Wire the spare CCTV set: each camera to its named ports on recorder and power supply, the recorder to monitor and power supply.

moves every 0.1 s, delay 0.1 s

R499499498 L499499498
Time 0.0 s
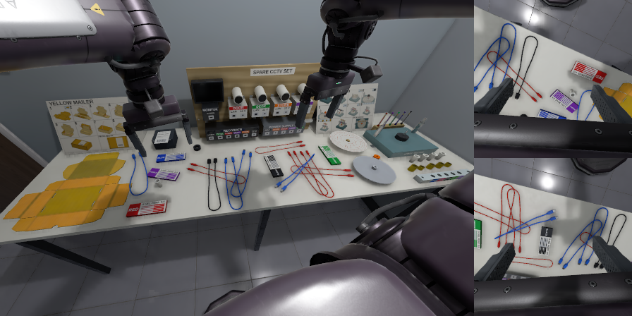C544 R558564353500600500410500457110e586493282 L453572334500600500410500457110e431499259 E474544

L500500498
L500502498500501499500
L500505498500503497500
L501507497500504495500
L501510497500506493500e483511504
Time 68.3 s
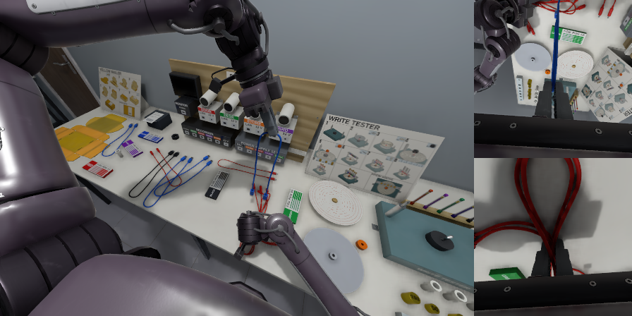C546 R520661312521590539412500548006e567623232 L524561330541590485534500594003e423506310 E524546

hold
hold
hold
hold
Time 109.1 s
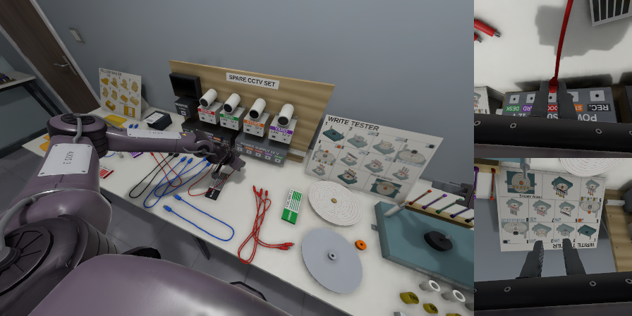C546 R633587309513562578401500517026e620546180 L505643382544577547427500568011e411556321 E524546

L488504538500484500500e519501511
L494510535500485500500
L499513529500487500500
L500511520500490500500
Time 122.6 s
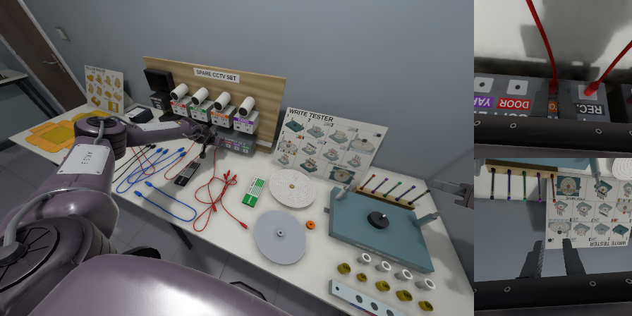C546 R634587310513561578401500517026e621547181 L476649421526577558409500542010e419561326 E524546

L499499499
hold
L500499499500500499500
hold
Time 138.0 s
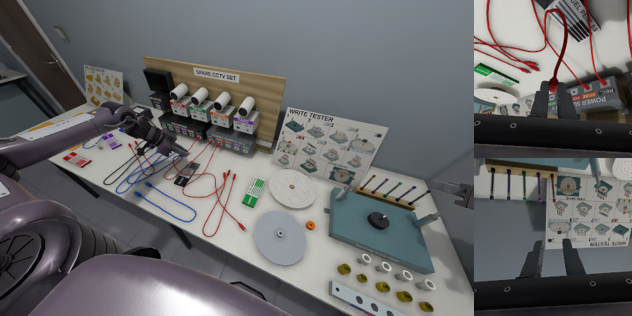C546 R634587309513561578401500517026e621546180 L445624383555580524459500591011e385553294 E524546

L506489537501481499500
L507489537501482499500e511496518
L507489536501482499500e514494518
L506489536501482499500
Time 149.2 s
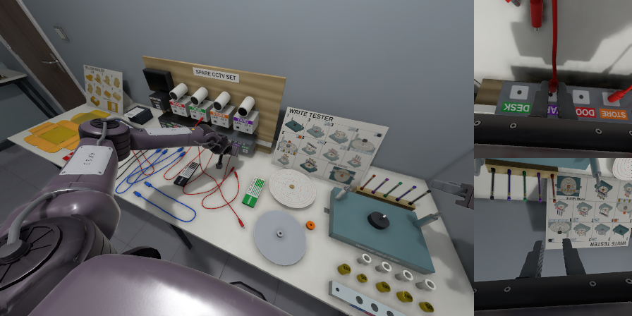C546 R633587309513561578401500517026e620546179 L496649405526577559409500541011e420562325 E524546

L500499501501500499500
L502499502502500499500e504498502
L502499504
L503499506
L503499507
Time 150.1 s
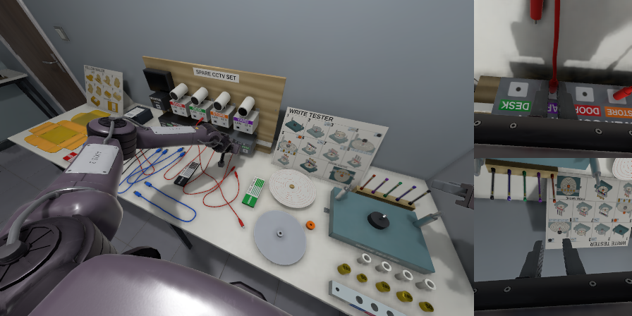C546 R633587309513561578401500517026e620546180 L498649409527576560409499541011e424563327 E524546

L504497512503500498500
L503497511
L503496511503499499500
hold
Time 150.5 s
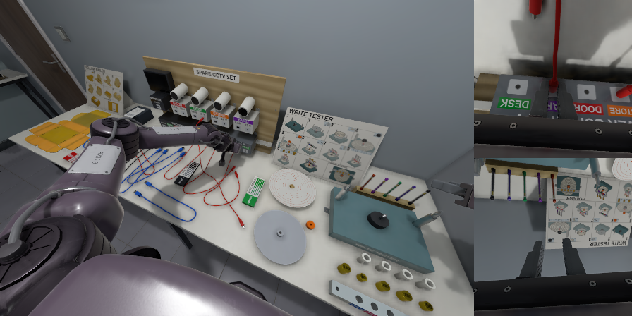C546 R634587309513561578401500517026e621547181 L499649411528575560409500542011e425563328 E524546

hold
hold
L501498504502500499500
L499499500500500500514
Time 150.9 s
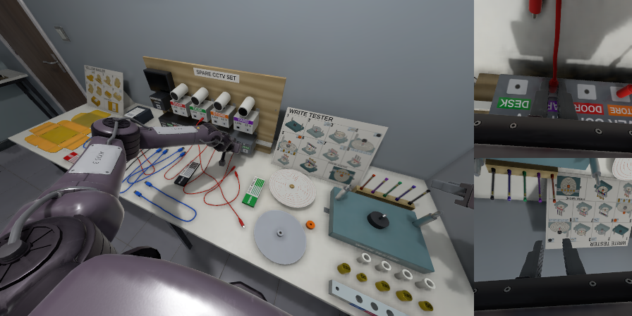C546 R634587309513561578401500517026e621547181 L499649411527575560409500542011e425563328 E524546

L499500499
L499500499
hold
hold
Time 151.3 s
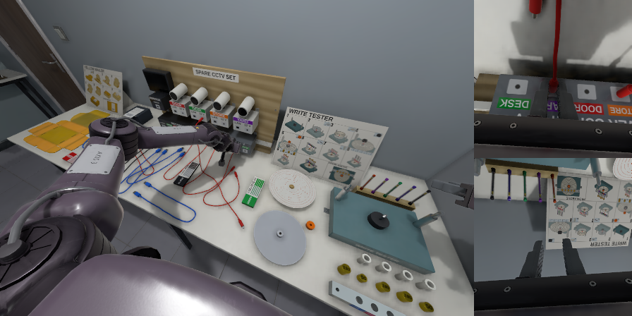C546 R633587309513561578401500517026e620546179 L499649410527575560409500542025e424563327 E524546

hold
L499498498
L498492496
L497486493
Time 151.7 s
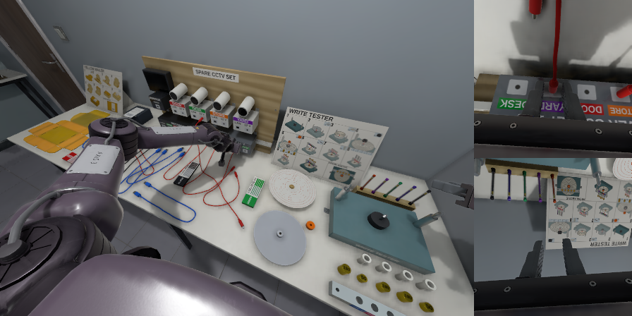C546 R633587309513561578401500517026e620546179 L499648409527575560409499542025e423562326 E524546

L495485487500501500500
L495487482499502500500
L496492487
L498497496500501500500e501495501
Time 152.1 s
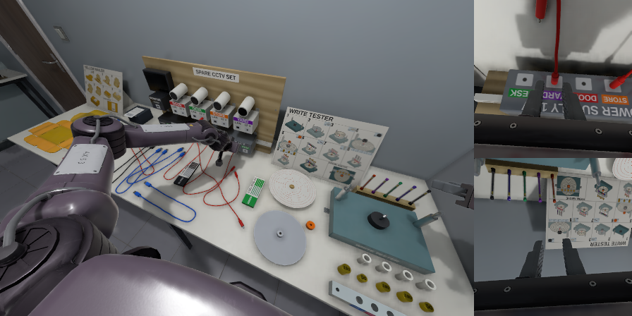C546 R633587309513561578401500516026e620546179 L497643404528575559410500543025e418560325 E524546

Le504498502
L500500500500500500475
hold
hold
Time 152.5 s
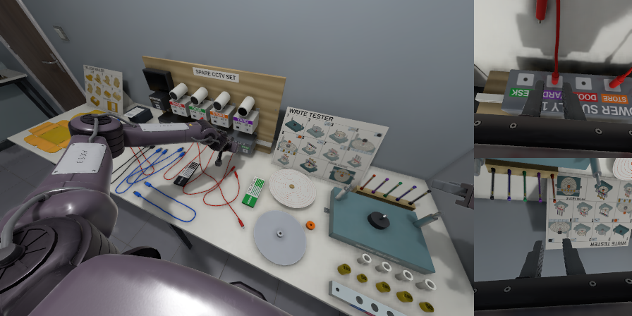C546 R633587309513561578401500517026e620546179 L497643404528575559410500544024e418559325 E524546

hold
hold
hold
L499500496
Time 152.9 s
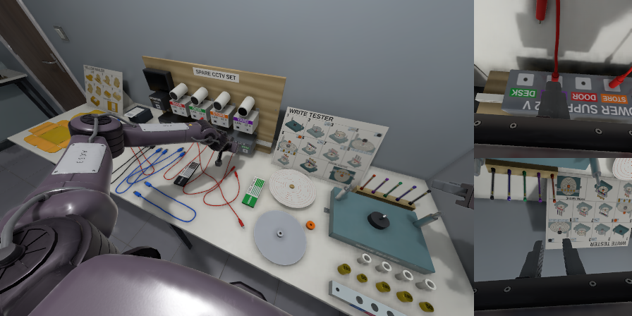C546 R633587309513561578401500517026e620546179 L497642404528575559410500544000e418559325 E524546

L496504481500503500500
L493510467499506500500
L492516463499507500500
L493519467499507500500e487502492
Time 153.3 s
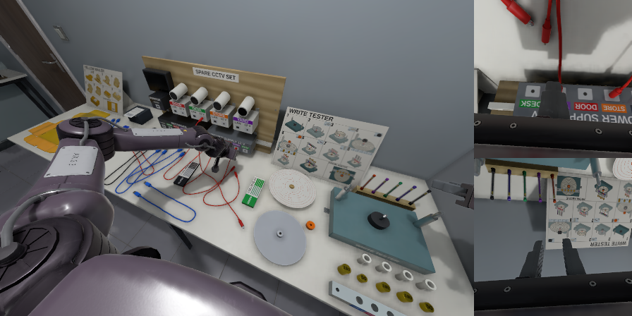C546 R633587309513561578401500516026e620546179 L495647392532576556413500550000e411560321 E524546

L495517477499506500500
L498512486500504500500
L498506493
L499501498
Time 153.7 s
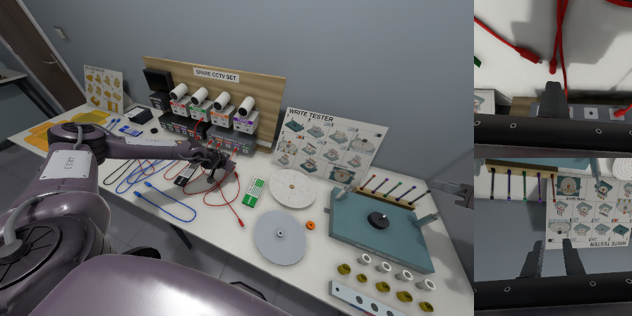C546 R633587309513561578401500517026e620546179 L494653385536577554417500555000e409561319 E524546

hold
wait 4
L499498500
hold
hold
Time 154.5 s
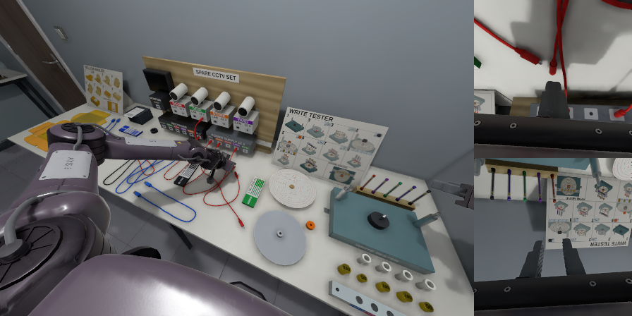C546 R633587309513561578401500517026e620546179 L493653385536576554417500555000e408561319 E524546

hold
L501505502
L503510504500499500500
L504511504500498500500
L504509504500498500521
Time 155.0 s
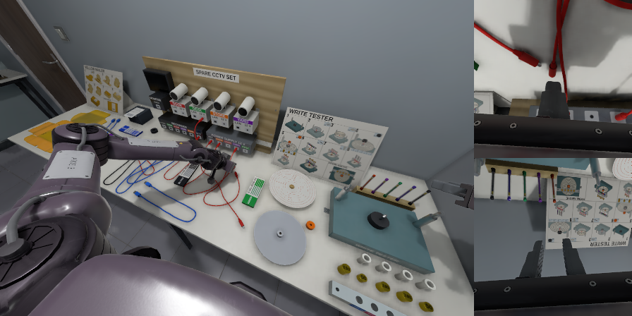C546 R633587309513561578401500517026e620546179 L495656387535577554416500554000e411563321 E524546

L501505502
hold
L499499499
hold
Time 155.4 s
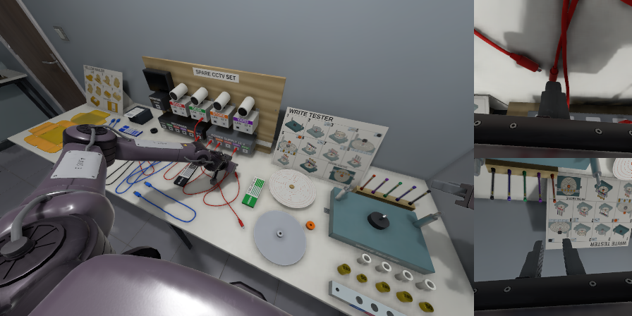C546 R633587309513561578401500517026e620546179 L495658388534577554415500553000e412564321 E524546

hold
hold
hold
hold
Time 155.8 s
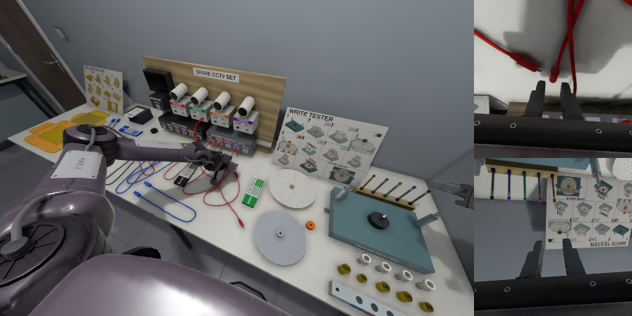C546 R633587309513561578401500517026e620546179 L495658388534577554415500553021e412564321 E524546

hold
L499504500500502500500
L499508501500503500500
L500509501500504500500
L500508501500504500500
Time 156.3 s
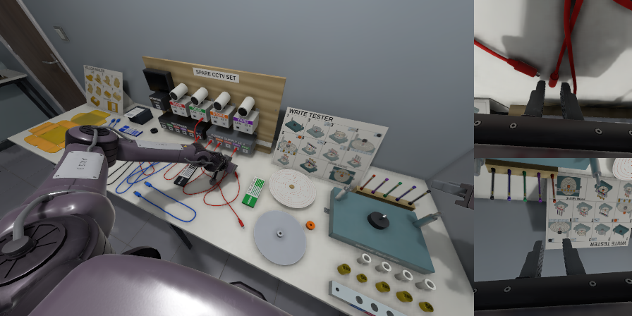C546 R633587309513561578401500517026e620546179 L495661388536577553418500557021e413565321 E524546

L499505500
L499501499
hold
L499499499500500500479
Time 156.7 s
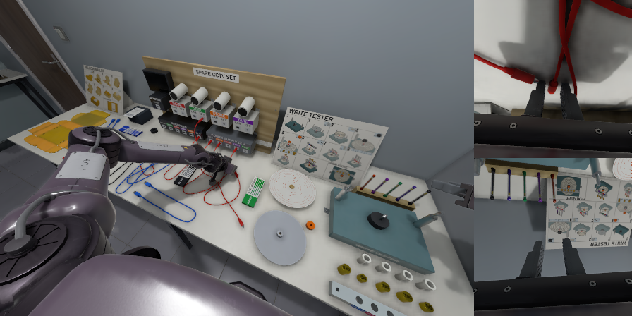C546 R633587309513561578401500517026e620546179 L495662388537577552419500558021e414566322 E524546

hold
hold
hold
L500498499
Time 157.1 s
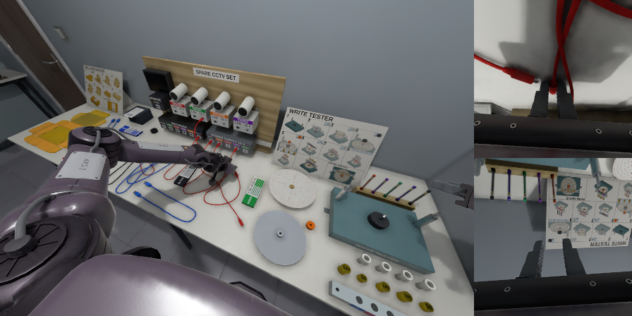C546 R633587309513561578401500517026e620546179 L495662388537577552419500558011e414566321 E524546

L500492499
L499483500
L498471501500498500500e494487499
L495463502500497500500e492483498
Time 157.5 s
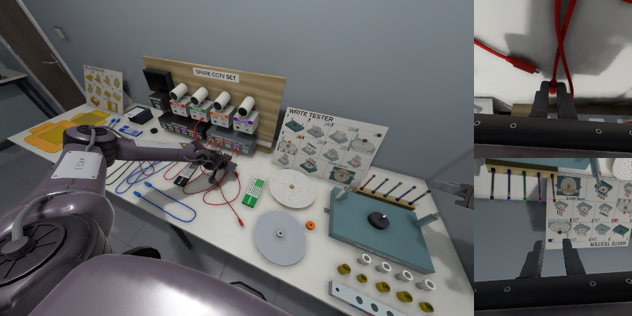C546 R633587309513561578401500517026e620546179 L495657388537577552418500558011e412564321 E524546

L490458507500495500500
L484456512500493500500
L481456515500493500500
L480458518500493500500
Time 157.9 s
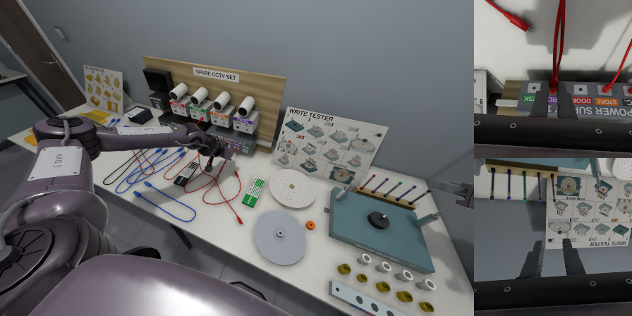C546 R633587309513561578401500517026e620546179 L489636394532577556413500550011e406556318 E524546

L482460522500494500500
L485463527500496500500e504488504
L489467528500497500500e509487506
L491473526500497500500
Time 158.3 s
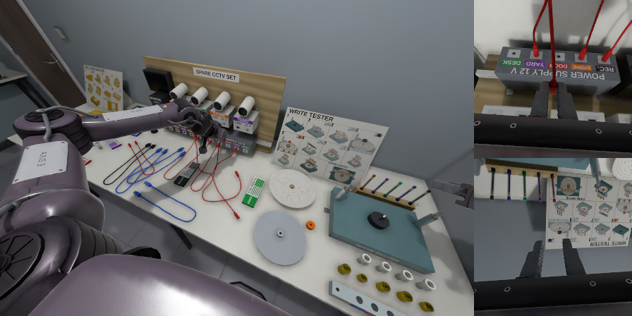C546 R633587309513561578401500517026e620546179 L483621404528577558410500544011e405552317 E524546

L494480520
L497487513501499500500
L497493506
hold
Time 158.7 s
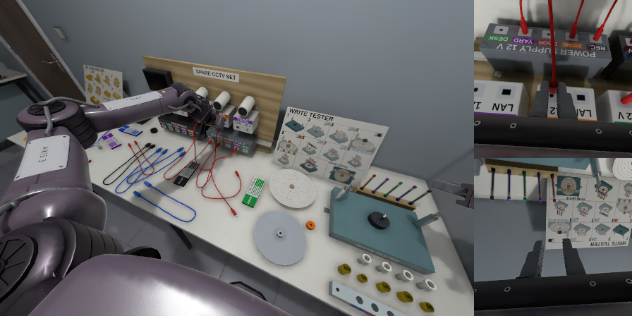C546 R633587309513561578401500517026e620546179 L481613412527577559409500541011e408549319 E524546

hold
hold
hold
L501500500499500500500
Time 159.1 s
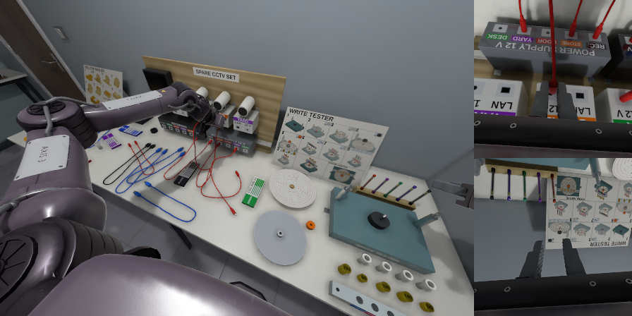C546 R633587309513561578401500517026e620546179 L481613412527576559409500541011e408549319 E524546

L502501501
L502501503499500501500
L502500505
L502499506
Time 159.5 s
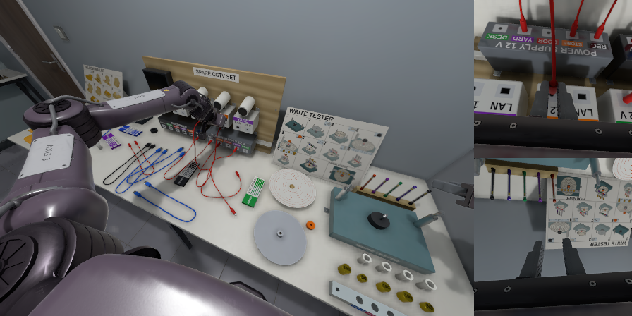C546 R633587309513561578401500517026e620546179 L482614413526578557409500541011e410549321 E524546

L503499506
L504498509502500499500
L504498511
L504498512503500498500
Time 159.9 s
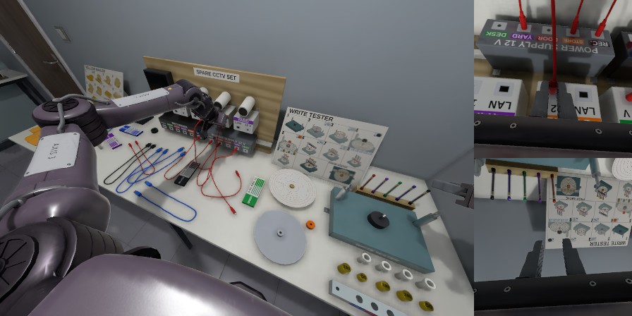C546 R634587309513561578401500517026e621546181 L483614416526578557409500542011e413549323 E524546

L504497513
L505496513504499498500
L504496512
hold
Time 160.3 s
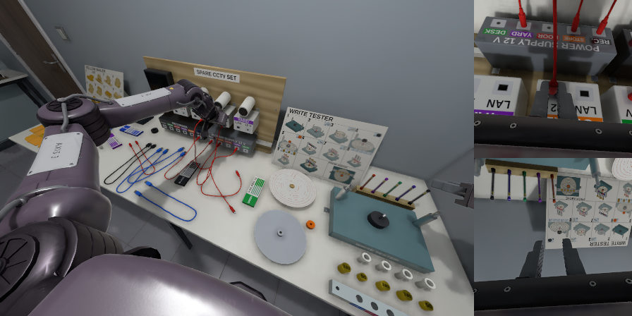C546 R634587310513561578401500517026e621547182 L484614417526578557409500542011e415549325 E524546

hold
hold
L504497510
L502498505502500499500
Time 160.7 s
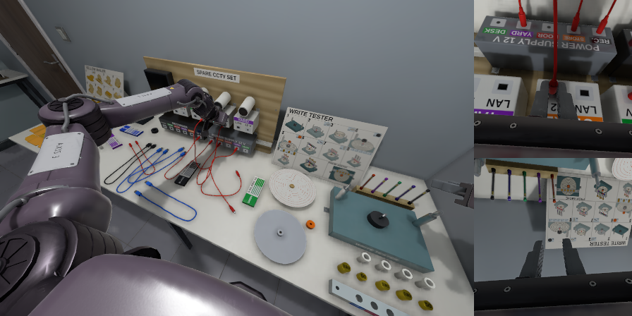C546 R634587310513561578401500517026e621547182 L484614417526578557409500542011e415549325 E524546

L500499500500500500514
L499499499
hold
hold
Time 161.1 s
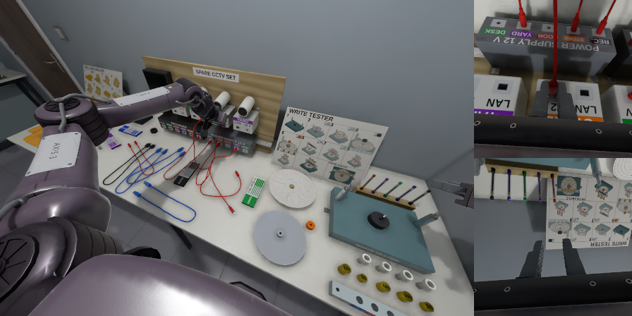C546 R634587309513562578401500517026e621547180 L483613416526578557409500542011e414549323 E524546

hold
hold
L499498498
L498492494
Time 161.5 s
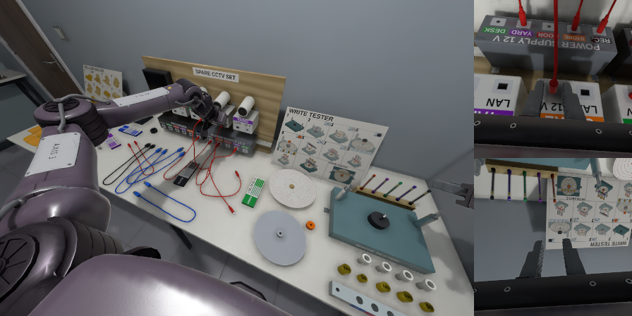C546 R633587309513561578401500517026e620546179 L483613416526578557409500542025e413549322 E524546

L497486489501499500500
L498488478502497500500
L499494468502494499500e486497491
L502507461504493498500
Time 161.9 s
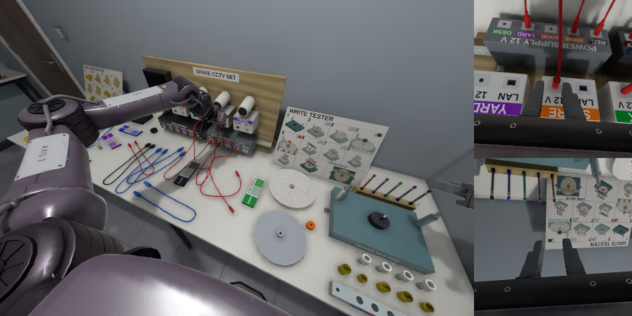C546 R633587309513561578401500516026e620546179 L483609407524576560407499537025e407548319 E524546

L506521459505493498496
L510533462506494498500
L514537469508495498500
L517540475510495497500
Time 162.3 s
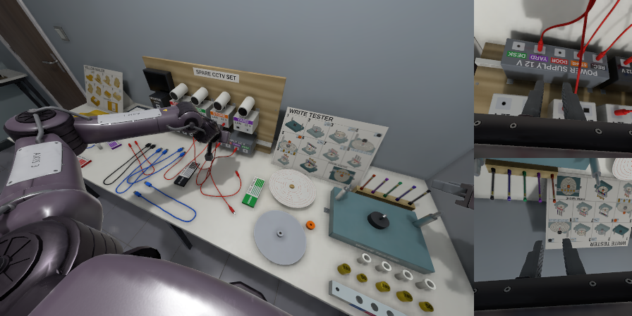C546 R633587309513561578401500517026e621546180 L487622391520569570404499528021e404553316 E524546

L520540480511494497500e518516512
L520539482508491498500
L520537483504488499500
L517533485499485500500
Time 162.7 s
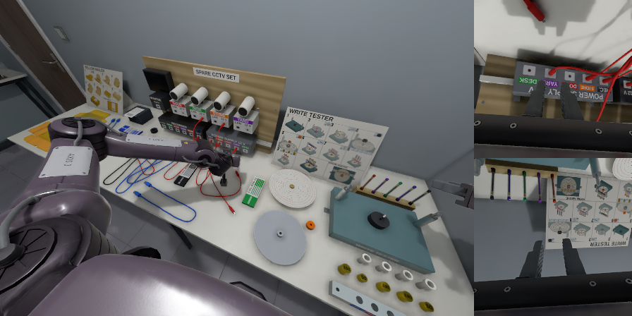C546 R633587309513561578401500517026e621546180 L495638384513560579401499517021e411559321 E524546

L513526486494484500500
L509520487492485500500
L506516489492487500500e525542495
L503512492494491499500e517533491
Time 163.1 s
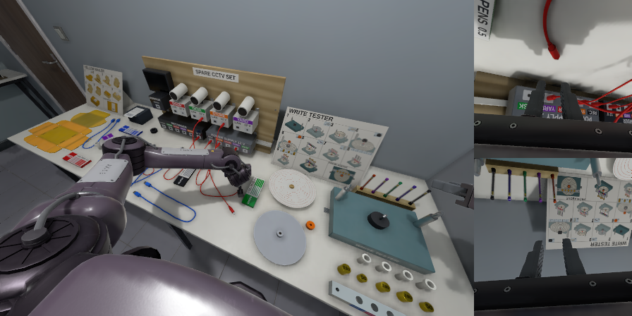C546 R633587309513561578401500517026e620546179 L501650377494568573400500492021e428580323 E524546

L501509494496493499500e512522494
Le508511497
hold
hold
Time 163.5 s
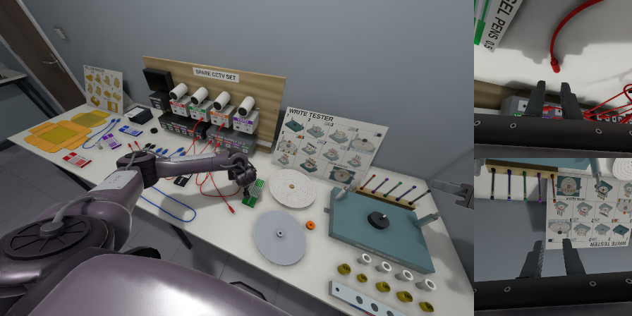C546 R633587309513561578401500517026e620546179 L502652376490570570401500486021e431586321 E524546

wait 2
L498506503500501500504
L497512506500502500500
L497514506500502500500
L497515504500502500500
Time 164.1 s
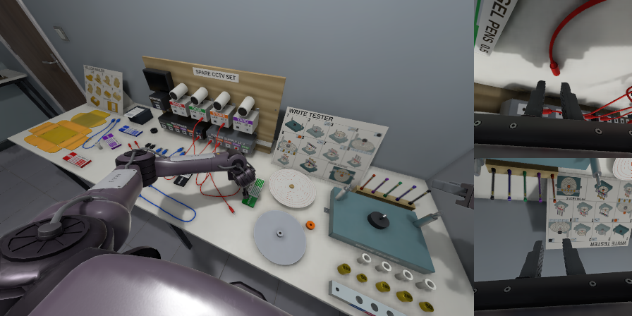C546 R633587309513561578401500517026e620546180 L501655378490570570401500487021e430585322 E524546

L498513503
L499510501
L499505500
hold
